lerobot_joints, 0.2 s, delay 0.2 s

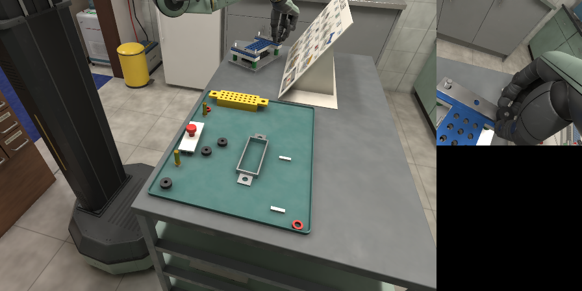R joints -41 34 68 15 -68 -25, 568 511 970, 0 0 -100, 43 90 0, 17, tips 20 36 149, 31 72 150, 8 72 150, -13 49 72. Torso joints 768. Camera 703 -604 1370, -24 70 -68, 94 34 1
{"j1.pos": -40.9, "j2.pos": 33.7, "j3.pos": 68.3, "j4.pos": 15.0, "j5.pos": -68.0, "j6.pos": -25.2, "grip.pos": 15, "thumb_x.pos": 20.2, "thumb_y.pos": 35.6, "thumb_z.pos": 148.6, "index_x.pos": 31.5, "index_y.pos": 71.8, "index_z.pos": 149.9, "middle_x.pos": 7.7, "middle_y.pos": 72.3, "middle_z.pos": 149.6, "ring_x.pos": -13.3, "ring_y.pos": 48.8, "ring_z.pos": 72.2, "t1.pos": 768.2}

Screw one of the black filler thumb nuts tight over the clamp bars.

{"j1.pos": -42.8, "j2.pos": 32.2, "j3.pos": 70.9, "j4.pos": 7.6, "j5.pos": -66.8, "j6.pos": -12.8, "grip.pos": 1, "thumb_x.pos": 23.2, "thumb_y.pos": 68.9, "thumb_z.pos": 136.1, "index_x.pos": 28.0, "index_y.pos": 56.0, "index_z.pos": 143.8, "middle_x.pos": 7.3, "middle_y.pos": 57.5, "middle_z.pos": 142.6, "ring_x.pos": -13.3, "ring_y.pos": 50.2, "ring_z.pos": 68.2, "t1.pos": 768.2}
